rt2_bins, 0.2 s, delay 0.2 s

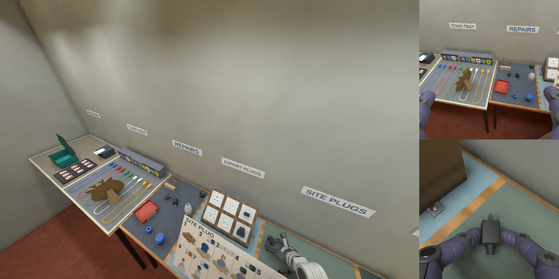R 371 -342 14, 69 5 -72, 7 -100 0, 18, tips 0 -16 145, 0 19 146. L 264 535 554, 80 -33 -50, -38 -92 0, 126, tips 0 75 146, 0 -74 147. Base. Camera 101 -7 804, 84 -9 -54, -11 -99 0

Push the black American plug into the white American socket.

0 128 127 130 128 128 128 248 128 128 128 128 128 128 128 128 128 128 128 128 0 128 128 128 128 128 128 128 128 128
